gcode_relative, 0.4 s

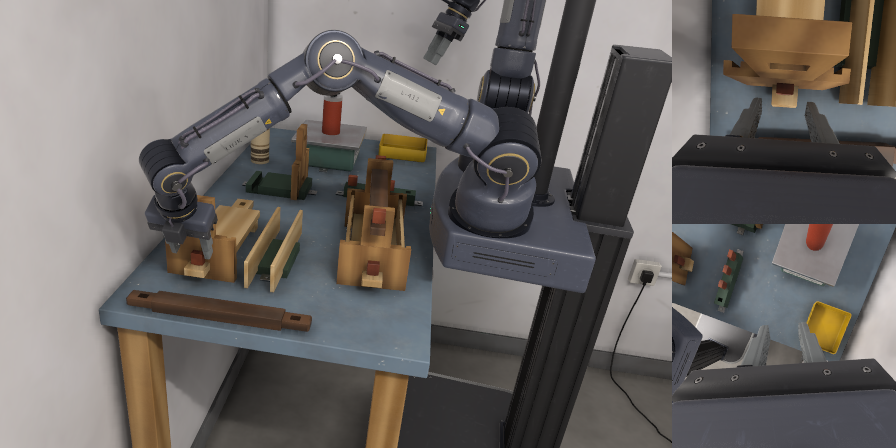R 266 -465 334, 38 22 -90, 50 -86 0, 36. L 594 355 88, 6 -43 -90, -100 -8 -3, 54. Base. Camera 128 1218 647, 19 -87 -46, -97 -25 7

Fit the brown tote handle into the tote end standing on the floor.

T1 G91 G1 X-0.3 Y-0.3 Z-0.1
T2 G91 G1 X-7.3 Y9.9 Z8.4 A10.7 B-8.2 C-8.5 S54.0
